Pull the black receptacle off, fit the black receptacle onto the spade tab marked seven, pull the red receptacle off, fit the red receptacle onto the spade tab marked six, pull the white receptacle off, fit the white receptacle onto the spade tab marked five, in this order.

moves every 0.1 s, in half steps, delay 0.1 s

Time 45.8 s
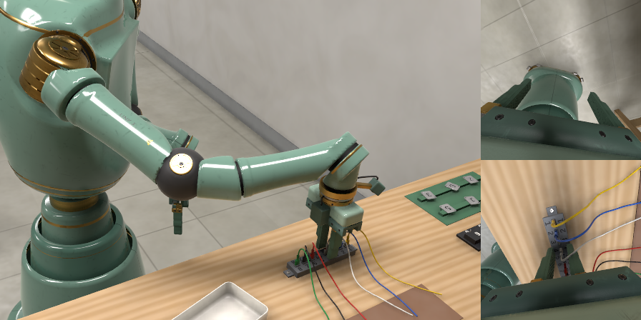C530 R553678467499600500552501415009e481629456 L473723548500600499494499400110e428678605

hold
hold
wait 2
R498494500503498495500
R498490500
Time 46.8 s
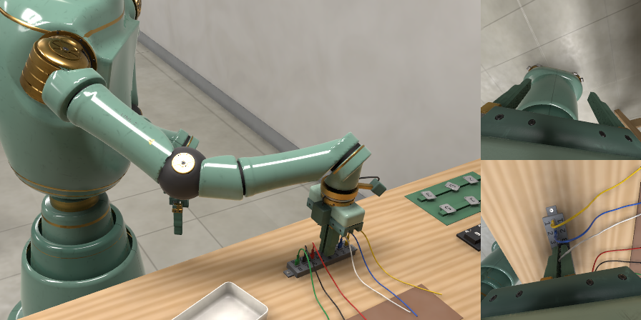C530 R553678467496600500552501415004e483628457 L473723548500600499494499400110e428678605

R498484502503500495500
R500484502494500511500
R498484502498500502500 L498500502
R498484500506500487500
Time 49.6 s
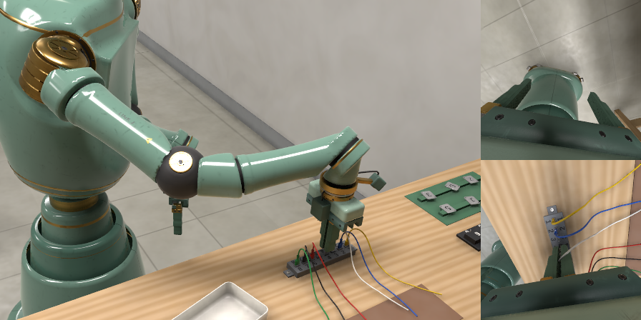C530 R553676467499600501552501415004e482628455 L473723548500600499494499400110e428678606

R498500500
hold
R500496500
R498494500
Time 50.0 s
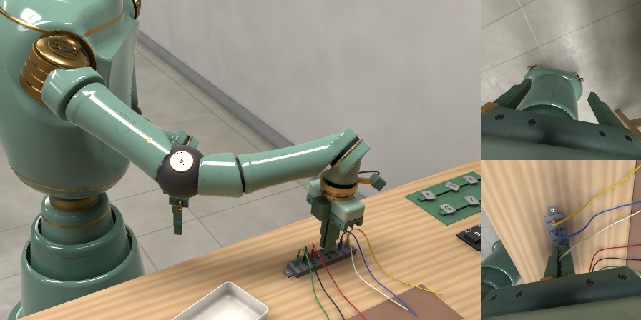C530 R553676467499600500553501415004e482628455 L473723548500600499494499400110e428678606

R492492497
R485494492
R482498490
R482500490
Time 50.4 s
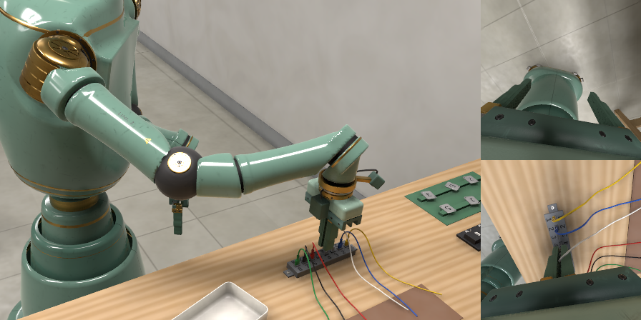C530 R551675467499600500553501415004e481628454 L473723548500600499494499400110e428678606

R487502494
R493500495
hold
hold
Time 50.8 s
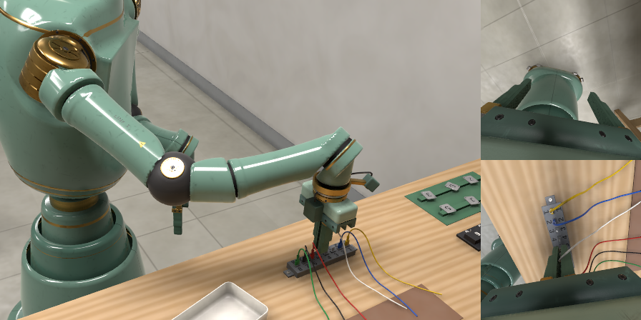C530 R549675465499600500553501415004e478629451 L473723548500600499494499400110e428678606

hold
R500504500
R500508500
R498510500
R498508500
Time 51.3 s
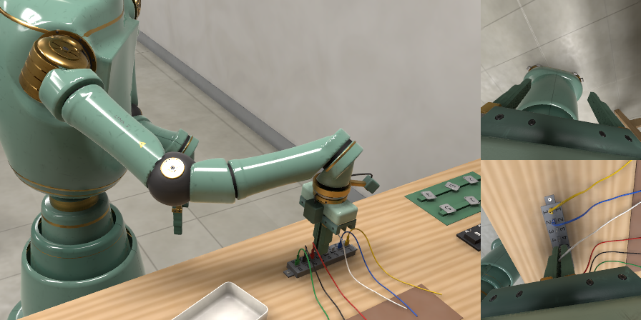C530 R549676465499600500553501415004e478629451 L473723548500600499494499400110e428678606

R498508500
R498510500
R498514500
R498518500
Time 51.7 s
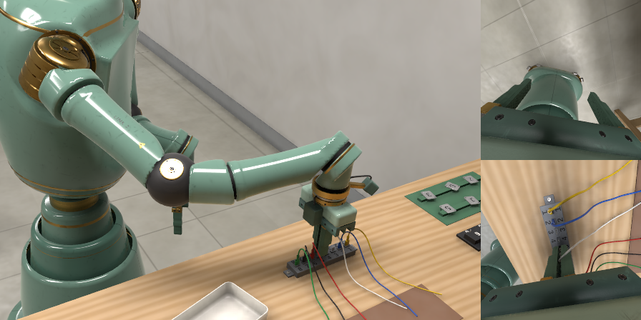C530 R549677465500600500553501415004e478629451 L473723549500600499494499400110e428678606

hold
R498518500
R498516500
R498512500
R498508500
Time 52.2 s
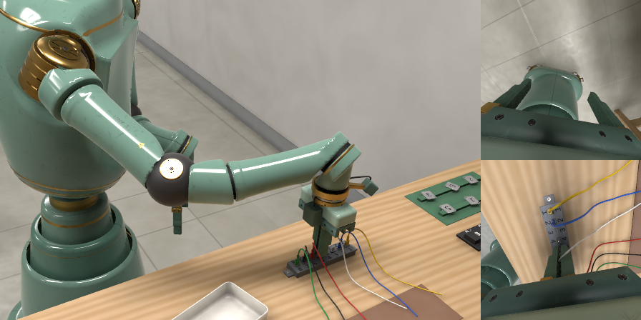C530 R549677465500600500553500415004e478630452 L473723549500600499494499400110e428678606

R498504500
R498502500
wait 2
R498502500500500500510
R498502500500500500506
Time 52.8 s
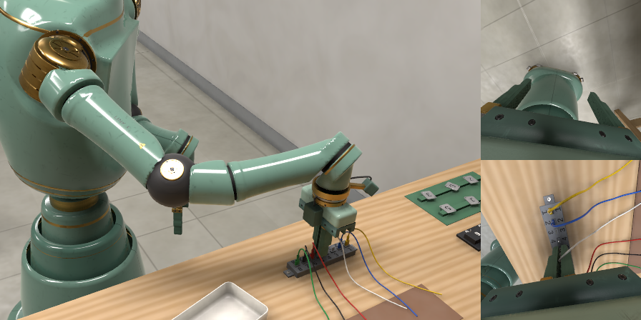C530 R549677465499600500553501415004e478630451 L473723549500600499494499400110e428678606

hold
hold
R500492502
R500478502
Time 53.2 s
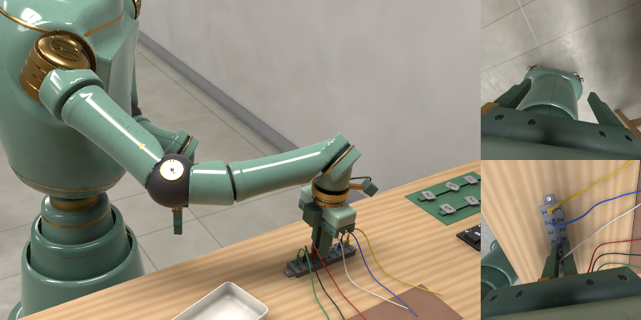C530 R549678465499600500553501415010e478630451 L473723548500600499494499400110e428678606

R500468500
R498470500
R498478500
hold
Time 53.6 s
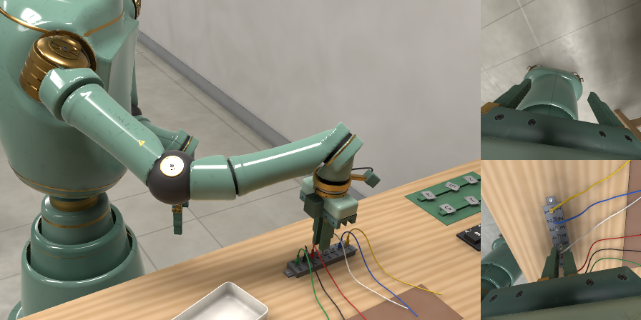C530 R549672465499600500553501415010e479628451 L473723548500600499494499400110e428678605

hold
hold
R500498500500500500497
hold
hold
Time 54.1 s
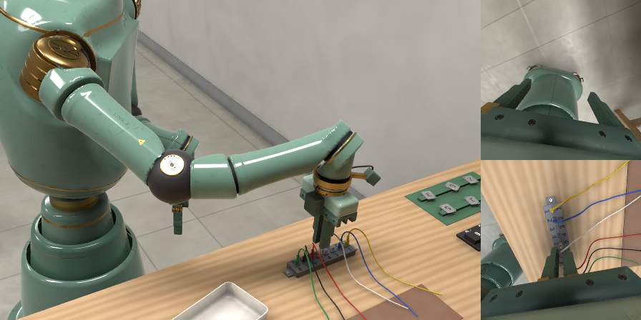C530 R549671465499600500553501415003e479627450 L473723548500600499494499400110e428678606

hold
hold
hold
hold
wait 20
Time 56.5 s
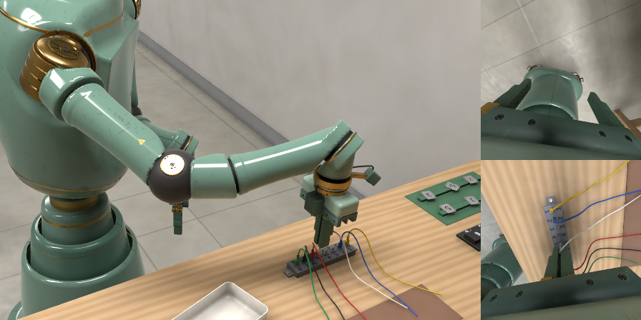C530 R549671465499600500553501415003e479627450 L473723548500600499494499400110e428678606

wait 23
R498502500
R498508500
R498514500
R498516500
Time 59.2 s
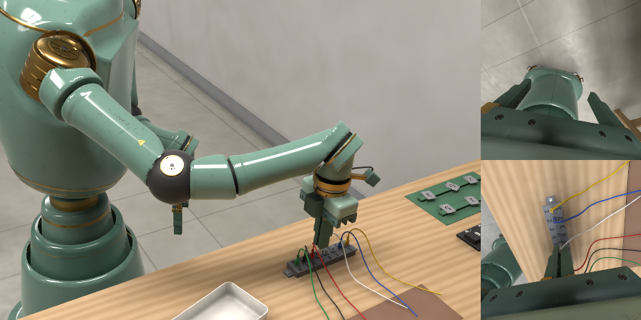C530 R549672465499600500553501415003e479627450 L473723549500600499494499400110e428678606

R498520500
R498526500
R498530498500500502497
R498530498
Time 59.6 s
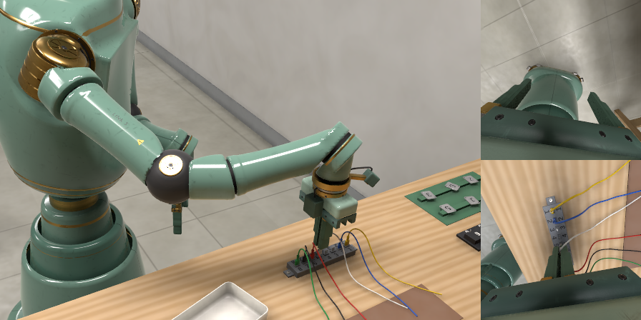C530 R549672465500600500552500415003e478628451 L473723549500600499494499400110e428678606

R498532498500500502505
hold
R498526500
hold
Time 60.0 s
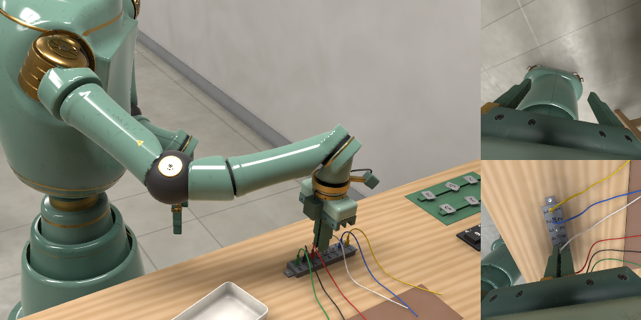C530 R549673465501600500552500415004e478628451 L473723549500600499494499400110e428678606

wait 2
R498510500
R498492502500500502526
R498472502
R498448500
R498428500
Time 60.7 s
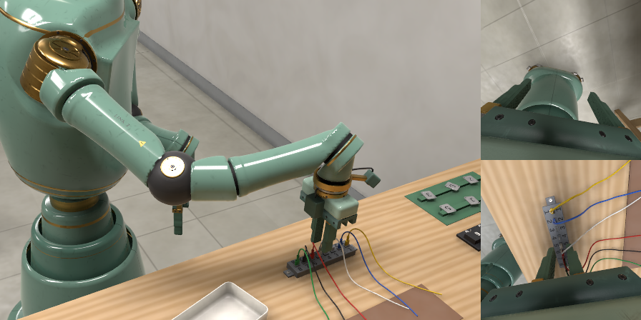C530 R549671465500600500552501415030e479627450 L473723548500600499494499400110e428678605

R500416500500500500540
R502408500500500500540
R500406500500500502540
R500418500500500502540
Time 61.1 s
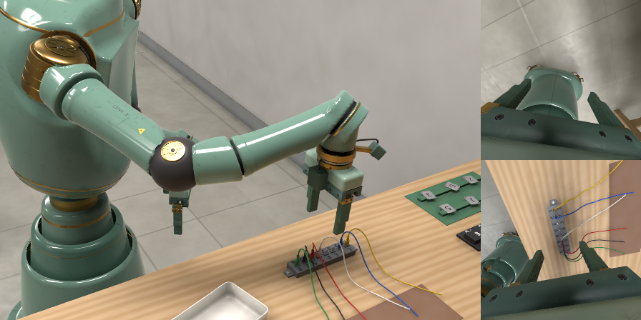C530 R549655465500600500552500415070e480618448 L473723548500600499494499400110e428678605

R500434500
R498458500
R498478500
R500492500
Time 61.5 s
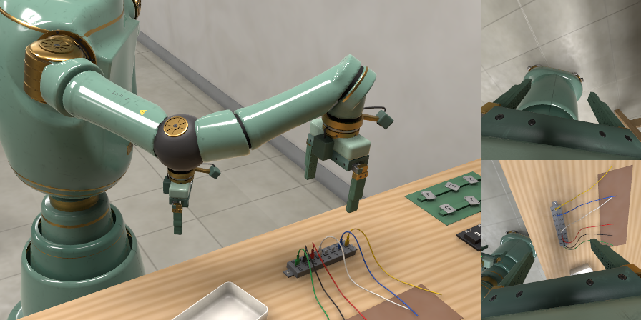C530 R549641465499600500553501415110e482609448 L473723548500600499494499400110e428678605

hold
hold
hold
hold
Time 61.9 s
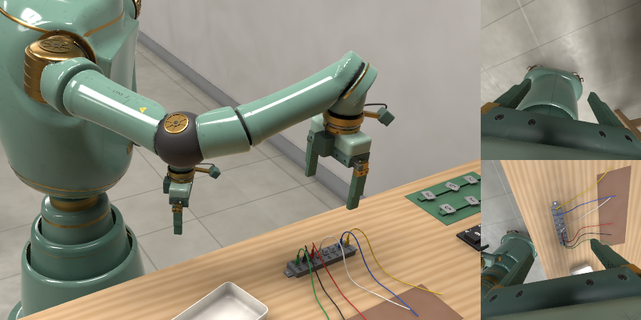C530 R549640465499600500553501415110e482608448 L473723549500600499494499400110e428678605

hold
hold
R498500500
hold
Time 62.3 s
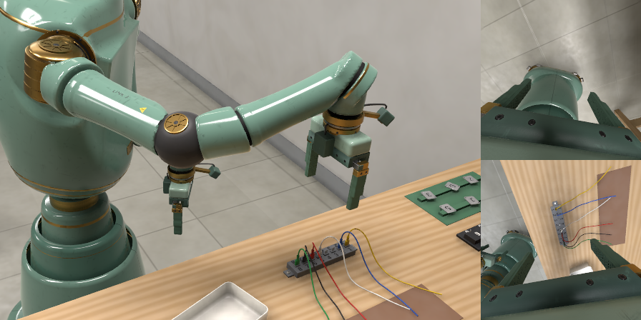C530 R549640465499600500553501415110e482608448 L473723548500600499494499400110e428678605

hold
hold
hold
hold
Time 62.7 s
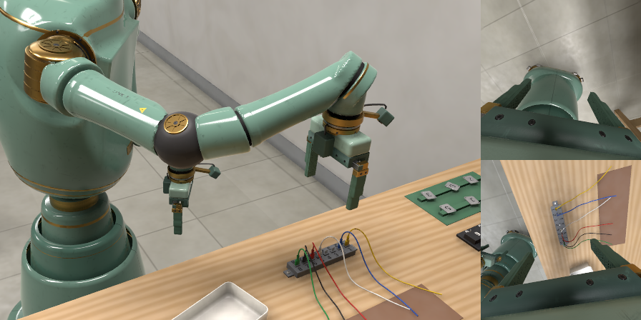C530 R549640465499600500553501415110e482608448 L473723548500600499494499400110e428678605

done
